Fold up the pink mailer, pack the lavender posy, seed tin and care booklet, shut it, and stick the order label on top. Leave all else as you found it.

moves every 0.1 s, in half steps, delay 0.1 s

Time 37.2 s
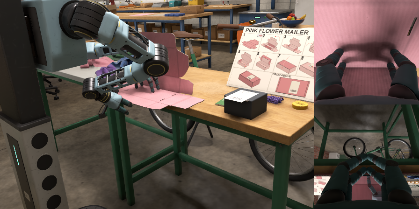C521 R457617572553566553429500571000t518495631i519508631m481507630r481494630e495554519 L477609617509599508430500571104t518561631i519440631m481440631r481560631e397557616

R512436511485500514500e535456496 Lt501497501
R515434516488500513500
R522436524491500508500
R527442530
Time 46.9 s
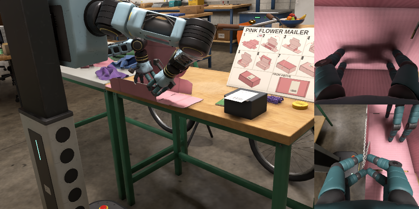C521 R488601571449571548569501573001t518489627i519507625m481506625r481495623e526531477 L478609617508599506430501571105t518565630i519444631m481442632r481558632e398563627

Rr500510498 Li500498501
Rt500509497i500487495m500489495 Lm500499500r500501500
R489506514 Lm500499500r500501500
hold
Lt500494502
hold
R494506511t500505498i500493497m500494497r500505499
R505504507t500501500i500500499m500501500r500500499
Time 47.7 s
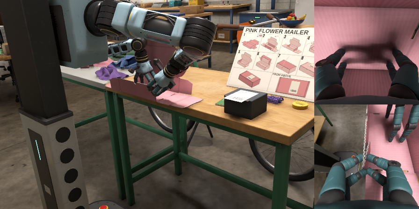C521 R488601571449571548569501573001t518489628i519506626m481506626r481495624e526531477 L478609617509599506430502571104t518565630i519444631m481442632r481559632e398563627

R521502493t500498500i500502500m500502500r500498500
R538502474t500496500i500503500m500503500r500497500
R558500452t500497500
R577496436i500501500r500499500
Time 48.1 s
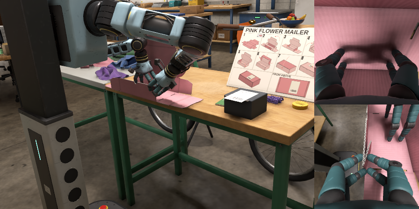C521 R491601570448571548568500573008t518485629i519510627m481508627r481492624e525529473 L477609617508599506429501571104t518563630i519442631m481442632r481559632e399563626

R587498442512488492500t500495502i500508504m500504504r500492507 Lt501496501
R593500464531464474500
R598504486549444457500m500503504
R598506501561432446500i500504502m500500502r500499503 Li500498500
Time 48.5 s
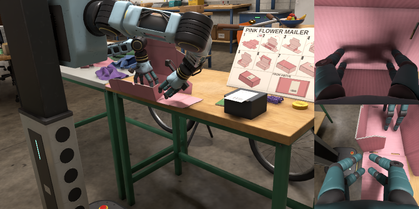C521 R504601561449570550561489579019t518481630i519516630m481512630r481486630e522527468 L477609617508599506430501571104t518563630i519443631m481442632r481559632e399563627

R597506516566426443500m500497501r500503501
R592506529567426438500m500496500r500504500
R586506545568426437500m500495500r500505500 Lr500501500
R583506553567428435500m500495500r500505500e516530554
